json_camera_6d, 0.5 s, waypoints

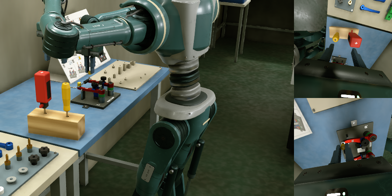R -250 -121 1890, -4 92 38, 93 18 -33, 14. L -310 -135 1470, -4 92 38, -93 -18 32, 56. Base. Camera 734, 4 -92 -39
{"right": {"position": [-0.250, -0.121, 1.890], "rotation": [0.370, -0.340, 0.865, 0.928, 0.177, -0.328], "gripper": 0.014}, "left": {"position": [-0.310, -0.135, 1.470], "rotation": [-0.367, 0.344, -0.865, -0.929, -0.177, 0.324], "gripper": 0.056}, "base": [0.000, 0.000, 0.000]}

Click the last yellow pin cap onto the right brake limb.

{"right": {"position": [-0.250, -0.115, 1.892], "rotation": [0.362, -0.340, 0.868, 0.931, 0.174, -0.320], "gripper": 0.000}, "left": {"position": [-0.310, -0.135, 1.470], "rotation": [-0.366, 0.344, -0.865, -0.930, -0.177, 0.324], "gripper": 0.056}, "base": [0.000, 0.000, 0.000]}
